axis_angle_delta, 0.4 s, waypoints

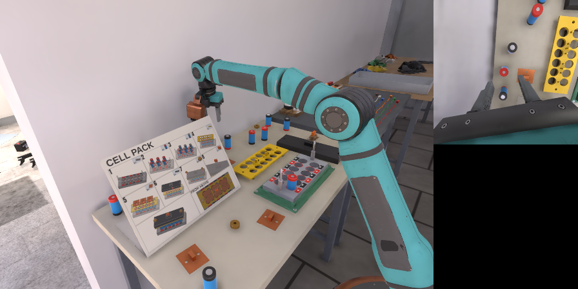R 886 -240 189, 2 -17 -98, -99 -15 1, 52. Base. Camera 284 624 605, 50 -73 -46, -84 -54 -5

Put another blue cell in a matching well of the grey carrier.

position: 1.0 -0.1 -10.2; rotation: -0.40 -0.13 0.91 3.9
